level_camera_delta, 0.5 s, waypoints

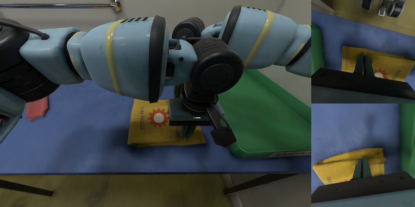R 84 285 324, 0 100 0, 100 0 2, 2. L 86 292 168, 0 100 0, -100 0 0, 4. Base. Head 0 45. Camera 333, 0 71 71, 100 0 0

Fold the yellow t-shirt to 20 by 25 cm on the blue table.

R508481501500500498498 L507481500500500499496 B500500500 E499500
